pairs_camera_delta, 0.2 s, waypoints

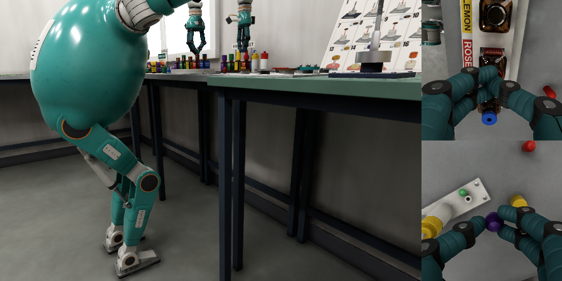R 151 -416 1134, 2 96 28, -18 -27 95, 10, tips 0 -14 145, 12 14 146, -12 13 146. L -64 -414 1163, 3 96 27, 81 -19 56, 0, tips 0 3 143, 12 -2 145, -12 -3 145. Base. Camera 883, -2 -96 -28

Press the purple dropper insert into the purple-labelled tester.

R: position x=+1 y=+0 z=+0 grip=-10 thumb thumb_x=+0 thumb_y=+12 thumb_z=-5 index index_x=+0 index_y=-9 index_z=-4 middle middle_x=+0 middle_y=-9 middle_z=-3 | L: position x=+0 y=+13 z=+5 rotation rx=+0.0 ry=-0.2 rz=+0.7 thumb thumb_x=+0 thumb_y=-8 thumb_z=-3 index index_x=+0 index_y=+7 index_z=-2 middle middle_x=+0 middle_y=+5 middle_z=-2
